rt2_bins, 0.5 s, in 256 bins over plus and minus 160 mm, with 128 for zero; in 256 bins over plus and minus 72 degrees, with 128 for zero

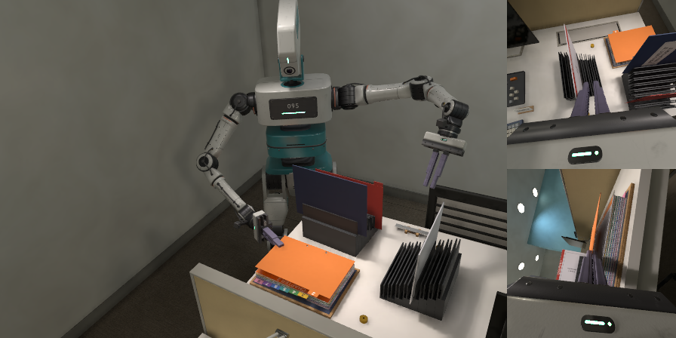R 587 -63 814, 80 60 -2, 2 -5 -100, 1. L 591 463 1078, 46 -36 -81, -54 -84 6, 11. Base. Camera 1846 84 1891, -86 -14 -50, -11 99 -11

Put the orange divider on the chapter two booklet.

0 128 128 128 128 128 128 255 129 169 99 127 124 137 232 128 128 128
